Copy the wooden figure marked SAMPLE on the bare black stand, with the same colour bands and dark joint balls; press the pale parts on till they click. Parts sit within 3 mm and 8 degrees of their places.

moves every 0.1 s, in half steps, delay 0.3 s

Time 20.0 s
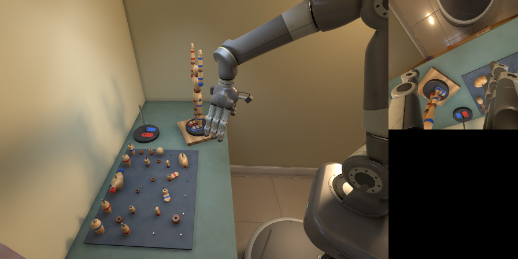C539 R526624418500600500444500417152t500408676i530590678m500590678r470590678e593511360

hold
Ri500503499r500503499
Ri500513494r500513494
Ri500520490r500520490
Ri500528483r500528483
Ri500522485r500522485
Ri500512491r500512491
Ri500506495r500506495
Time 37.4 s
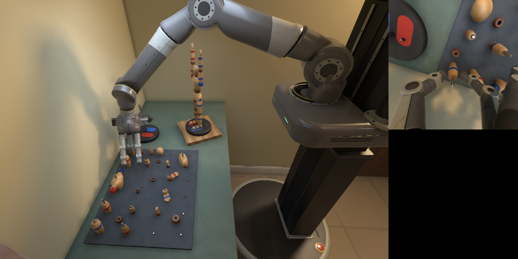C539 R419653419483598495527500404024t500474676i530625657m500522678r470625657e508522424

R500496502t500511496i500496503m500481492r500496503
R500488502t500519492i500493506m500470485r500493506
R500476500t500522490i500493506m500467483r500493506
R500466500t500523490i500492506m500467483r500492506
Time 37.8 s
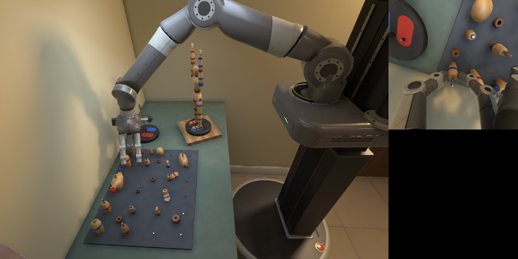C539 R419652419483598495527500404018t500477676i530624657m500519679r470624657e508522424

R500470500i500492506r500492506
Ri500492506r500492506
R500498498i500492505r500492505
Ri500492505r500492505
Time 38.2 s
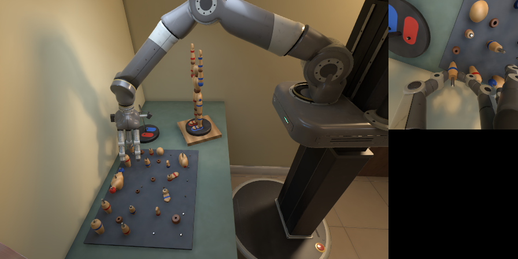C539 R419646419483598496527500404015t500479675i530614666m500517678r470614666e509518424

Ri500493504r500493504
Ri500493504r500493504
R502500498
R507496487500504500500
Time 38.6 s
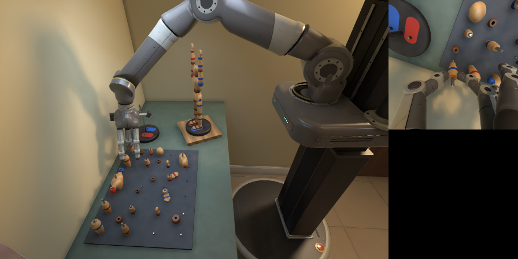C539 R419646419483598495527500404015t500479675i530605672m500517678r470605672e509518423

R516492471500512500500i500497501r500497501
R530486444500524500500
R542482421500532500500i500497501r500497501
R549478404500538500500i500497501r500497501
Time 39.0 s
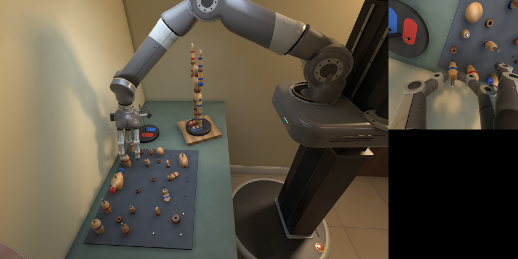C539 R421645416483598496523500403015t500479675i530599675m500517678r470599675e510515421

R555476396500544498500
R556476392500546498500
R556476394500544500500
R559478401500538500500
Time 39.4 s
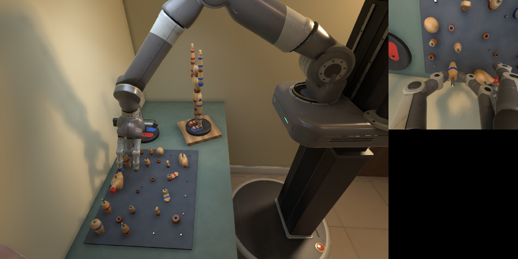C539 R432641396482598501494499400015t500479675i530596676m500517678r470596676e514503404

R562484411500532498500
R565494429500522498500
R566502447500512498500
R565508461500506498500
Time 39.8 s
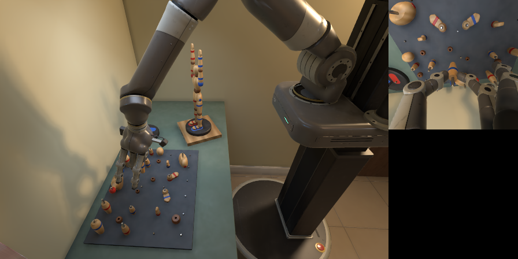C539 R445636374483598505465499406015t500479675i530595676m500517678r470595676e521494383

R560514472
R547520479
R527524486
R512522495
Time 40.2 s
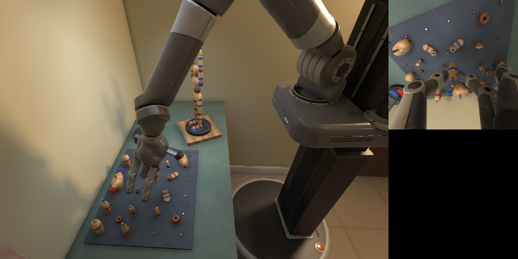C539 R460638365484598506459499409015t500479675i530595676m500517678r470595676e527490374

R504516500
hold
hold
hold
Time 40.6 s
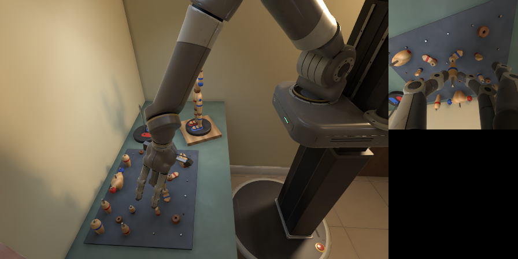C539 R463642363484598506459499409015t500479675i530595676m500517678r470595676e527491372

R500500500
hold
R500506500
R502512500
R502514502500500502500
R500512502
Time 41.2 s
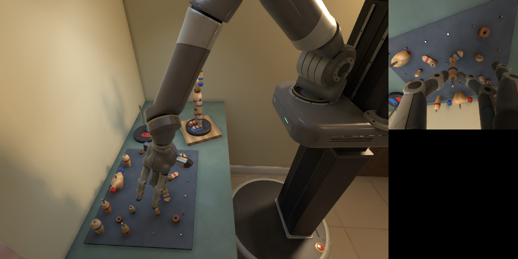C539 R463643363484599506459499409015t500479675i530595676m500517678r470595676e526492372

R500512500
R500512500
hold
hold
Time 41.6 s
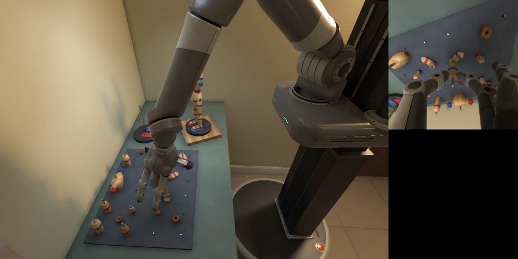C539 R464646363483598506459499409015t500479675i530595676m500517678r470595676e525494371

hold
hold
R500506500
R500510500
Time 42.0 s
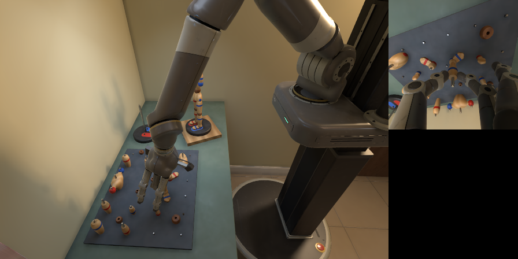C539 R464647363483598506459499409015t500479675i530595676m500517678r470595676e525494371

R500514500
R500518500
R502522500
R502524500
R502524500
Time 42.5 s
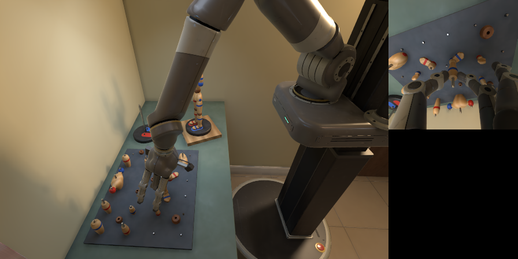C539 R463647363483598506459499409015t500479675i530595676m500518678r470595676e524495370

R502522500
R502514500
R502504500
R502492500
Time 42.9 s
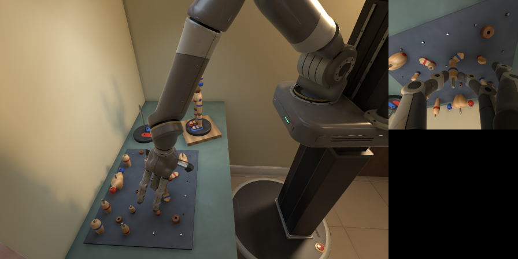C539 R463648364483598506459499409015t500479675i530595676m500518677r470595676e524495370

R500478500
R500466500
R502466500
R500478500
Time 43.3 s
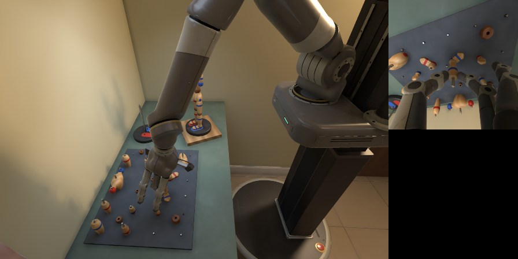C539 R464645363483598506459499409015t500479675i530595676m500518678r470595676e526493371

hold
hold
hold
R497496516500496500500
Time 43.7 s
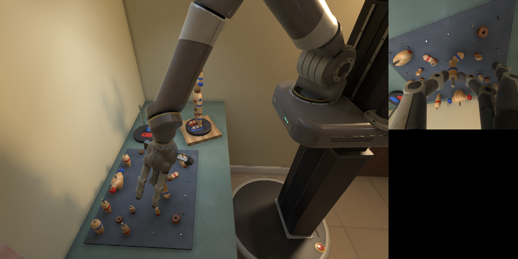C539 R464640363483598506459499409015t500479675i530595676m500518678r470595676e528490372

R495490536500490500500
R491482567498482500500
R487476591498476500500e500482582
R486474605500472500500e502482588
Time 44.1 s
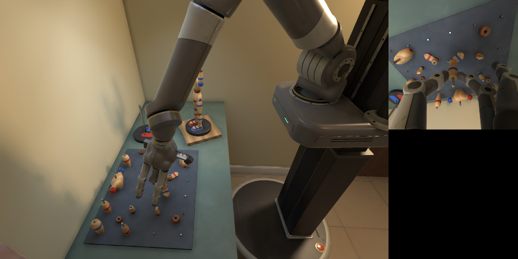C539 R463640367483598506462499407015t500479675i530595676m500518678r470595676e528489376

R484472607500470500500e505486598
R484472607500470498500e510490604
R484472609498470500500e514494603
R482474610498470500500e517500601
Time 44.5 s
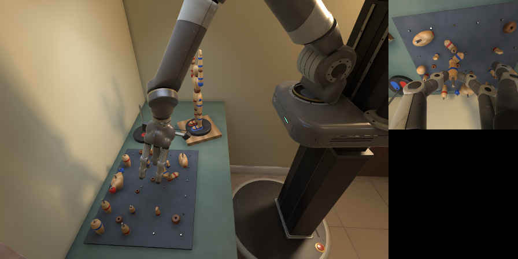C539 R460634388482598502483499402015t500479675i530595676m500518678r470595676e528485395

R484478613500470500500
R483484618500468500500
R481494622500466500500
R481502626500466500500
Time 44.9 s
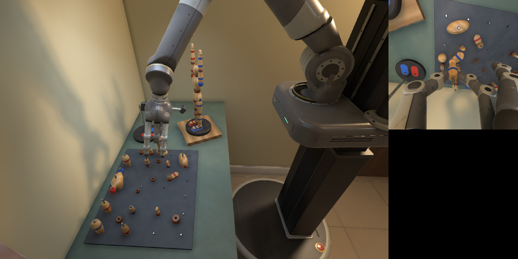C539 R456628413482598497506499400015t500479675i530595676m500518678r470595676e532485417

R481510626498466500500
R481514626498468500500
R481514626500468500500
R479514620500468502500
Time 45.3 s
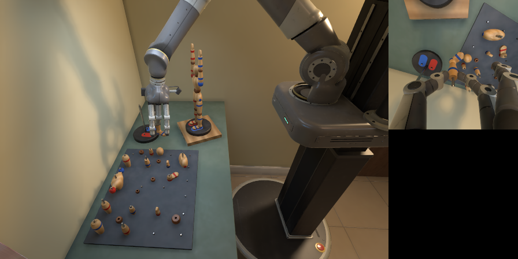C539 R451628440484598492532498405015t500479675i530595676m500518678r470595676e534493439

R476514604500470502500
R468514579502476502500
R454512533502484502500
R445512494500490500500
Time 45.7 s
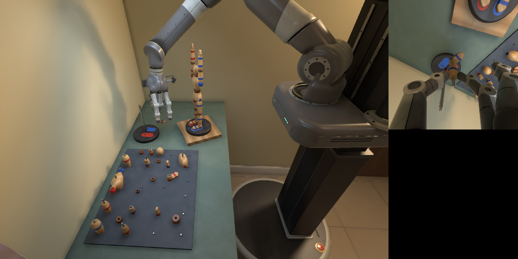C539 R446631466487598488554497416015t500479675i530595676m500518678r470595676e534507456

R444514468
R449518464
R462522471
R477522482
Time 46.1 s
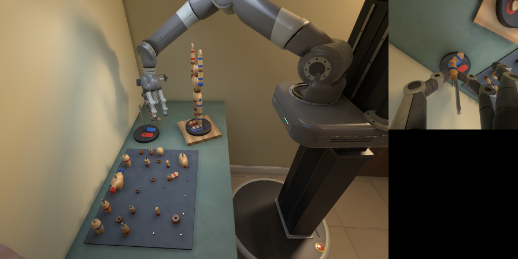C539 R435634468488598486561497421015t500479675i530595676m500518678r470595676e527518456

R489518493
R498512498
hold
hold
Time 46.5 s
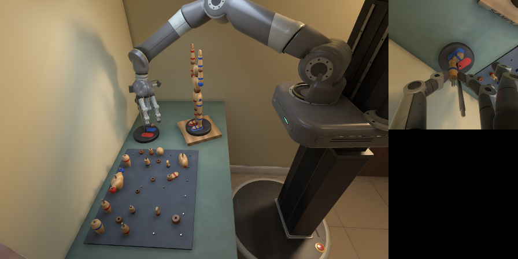C539 R429639464488598487561497421015t500479675i530595676m500518678r470595676e522523453

R500500500
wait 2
R500504498
R500510498
R500514500
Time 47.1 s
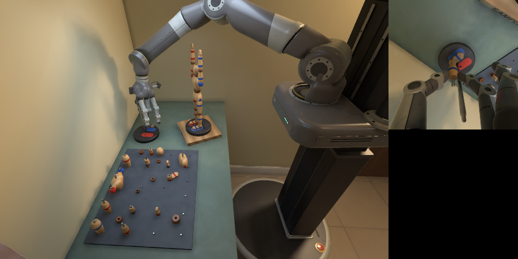C539 R429640464487598487561497421015t500479675i530595676m500518678r470595676e522523453

R500512500
R500512500
R500510500
R500506500
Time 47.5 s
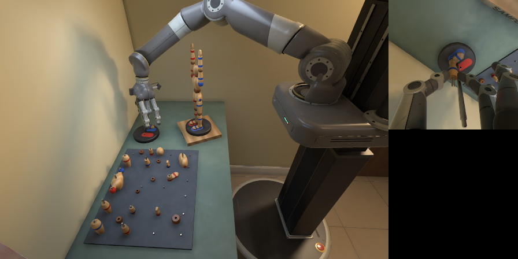C539 R429642463487598487561497421015t500479675i530595676m500518678r470595676e522525453

hold
R502500500
hold
hold
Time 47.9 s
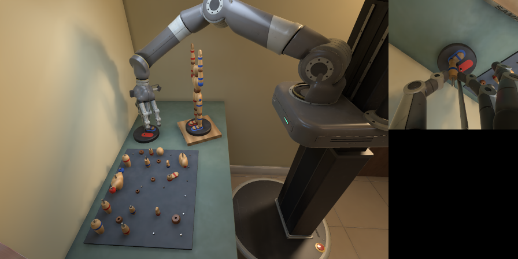C539 R429644463487598487561497421015t500479675i530595676m500518678r470595676e521526453

R500504500
R500508500
R500512500
R500518500
R502522498
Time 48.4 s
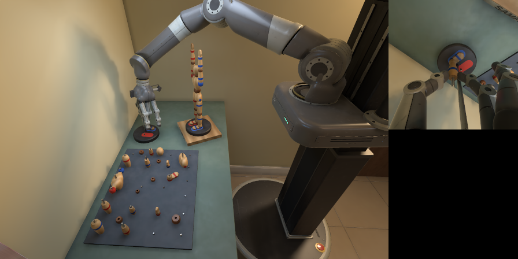C539 R429644463487598487561498421015t500479675i530595676m500518678r470595676e521526454

R502524498
hold
Rt500519492m500468485
R502510498t500517493m500471487
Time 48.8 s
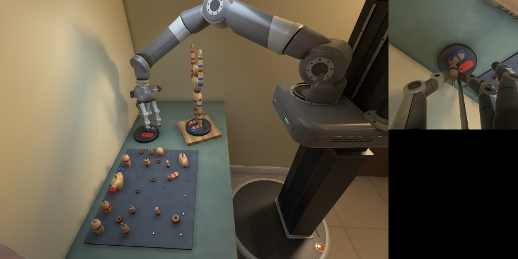C539 R429644463487598487561498421015t500480675i530595676m500518677r470595676e521527454

R502500498t500515495m500473489
R500498500t500514495m500475490
Rm500477490
Rt500513495m500479491
Rt500512496m500481492
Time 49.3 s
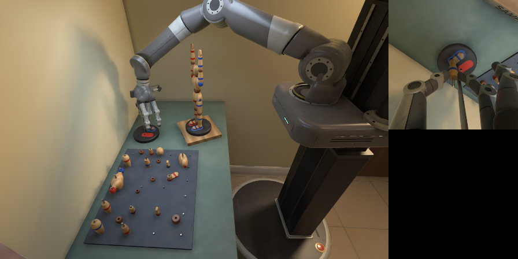C539 R429644463487598487561497421016t500479675i530595676m500518678r470595676e521526453

Rt500508497m500486495
Rt500503499m500495498
Rt500499500m500501500
Rt500498500m500502500
Rt500497500m500503500
Rt500496500m500503500
Rt500495500i500514493m500505500r500514493
Rt500497500i500520489r500520489
Ri500522486r500522486
Ri500515489r500515489
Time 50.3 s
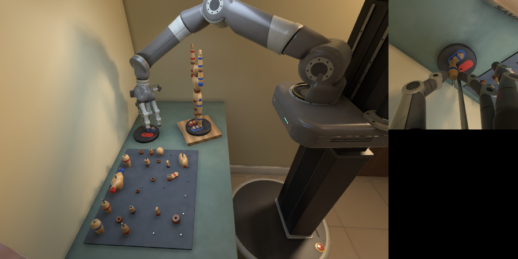C539 R429644463487598487561497421024t500474675i530595676m500522678r470595676e521526453

R500498500i500510492r500510492
R504492502i500506495r500506495
R508486505i500504497r500504497
R521480516
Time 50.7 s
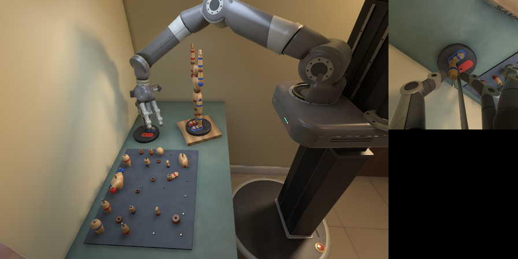C539 R429644463487598487561497421030t500472675i530619661m500526678r470619661e521526453

R536478525i500501499r500501499
R551482534
R555486536500504500500t500496501m500503500
R550490520500516498500
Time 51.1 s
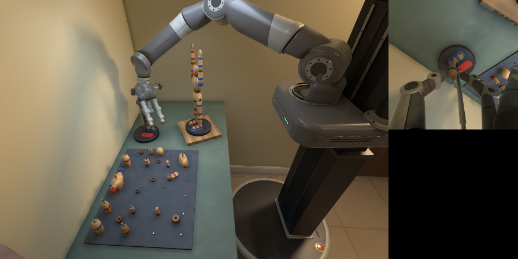C539 R433641466487598487561498421030t500472675i530625657m500526678r470625657e525521456

R538494495500528498500
R524496466502542496500t500499500
R514498445502556494500
R507498433502560494500
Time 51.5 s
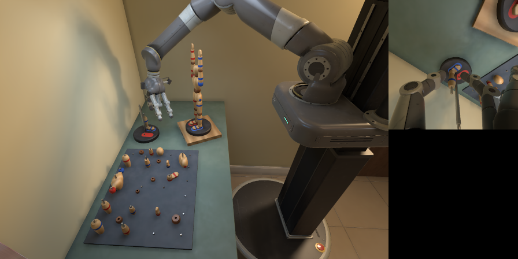C539 R444638472486598488554498416035t500470676i530624657m500528678r470624657e532513458

R505498431502560494500
R505496431502562494500
R505498431502562494500
R505498431500562494500
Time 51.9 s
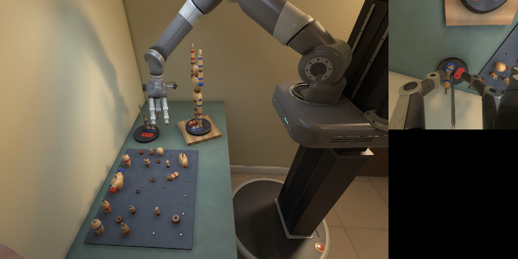C539 R447638460486599495515497401036t500469676i530624657m500529678r470624657e528503445

R507498431498562494500e476480420
R505498433500562494500e478484419
R505498431500560494500e480490425
R505498431498560496500
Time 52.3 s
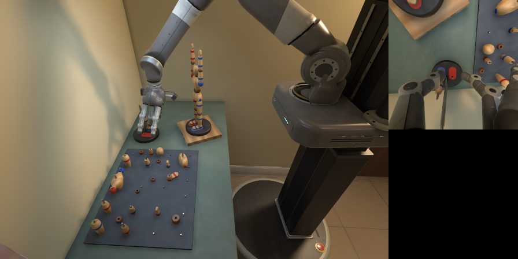C539 R448637445490599501467497406036t500469676i530624657m500529678r470625657e523498427

R505498433496562496500
R505498433496562496500
R505498431496562496500
R503500432496560496500
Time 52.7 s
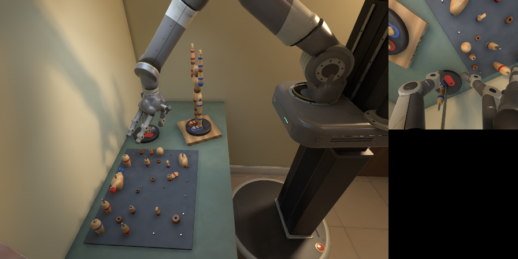C539 R450637430494600503427498432036t500469676i530624657m500529678r470625657e520496412

R499500434496560496500
R491500438496562498500
R482498439496562500500
R474498442494560500500
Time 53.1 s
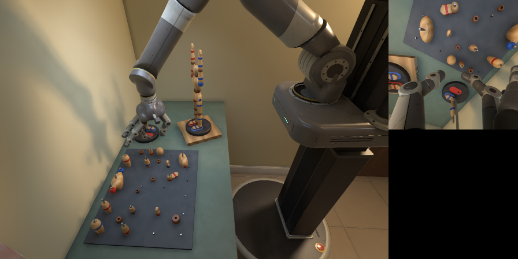C539 R451636415498600502404498473036t500469676i530624657m500529678r470625657e519496399

R468498444494560500500
R466498444494560502500
R464498442494560502500
R464498442496560502500
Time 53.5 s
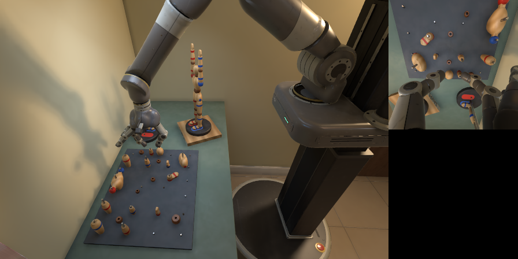C539 R446636401498600499402499521036t500469676i530624657m500529678r470625657e517499389

R466500444496560502500
R466500444496560504500
R466498444496560506500
R466498442498560506500
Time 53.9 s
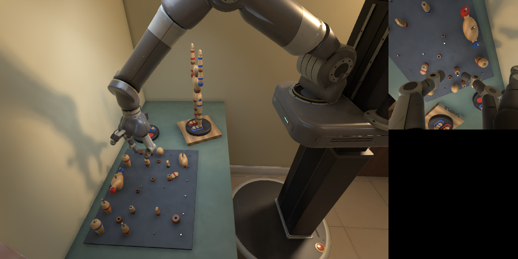C539 R439636388496600497423499563036t500469676i530624657m500529678r470625657e515503378

R466500442498562504500
R466500442498562506500
R466498444498560506500
R466498442498560506500
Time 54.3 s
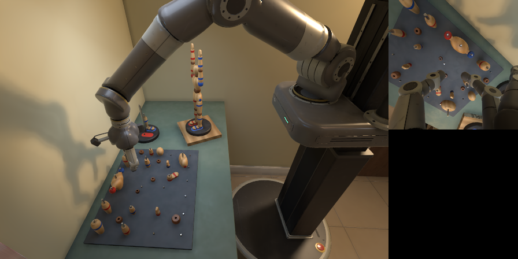C539 R431636376492600498460499592036t500469676i530624657m500529678r470625657e516509366

R466500442500560506500
R466500442500560506500
R464498442502560506500
R466502446502558506500
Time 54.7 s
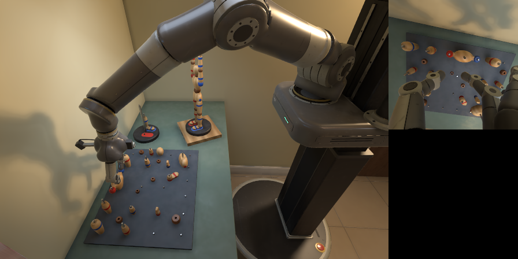C539 R423635363488599501507499600036t500469676i530624657m500529678r470624657e517519354

R470508452500552506500
R479514463500538504500
R486520477500524502500
R491520491500510502500
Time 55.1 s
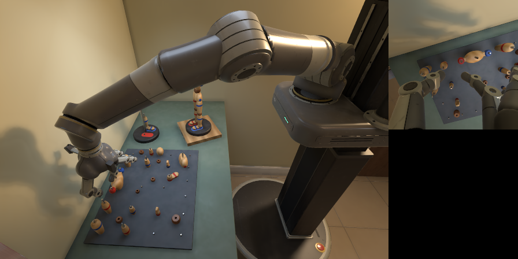C539 R416636351487599509550499586036t500469676i530624657m500529678r470625657e517532345

R498514500
R500506502
hold
hold
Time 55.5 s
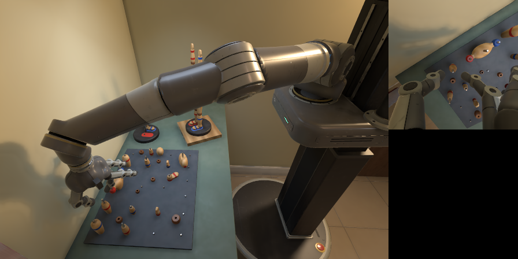C539 R413640346487599511563499577036t500469676i530624657m500529678r470624657e515539345

hold
R500510500
R500524500
R500536500500502500500
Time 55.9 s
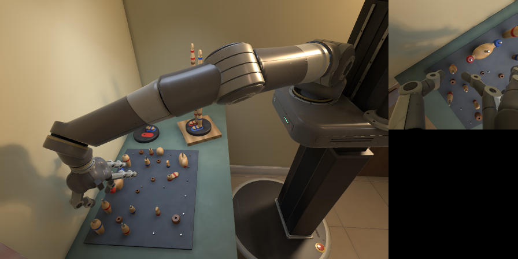C539 R413640347487598511563500578036t500469676i530624657m500529678r470625657e515539345

R500540500
R500536500
R500532500t500505500m500495500
R500522500t500506500m500494500
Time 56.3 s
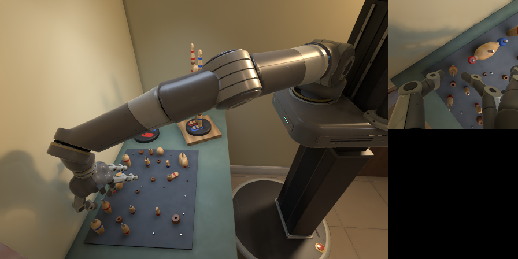C539 R413647346487599511564500577036t500469676i530624657m500529678r470625657e514543345

R502514502m500494500
Rt500506500m500494500
R500502500t500505500m500494500
Rt500505500m500494500
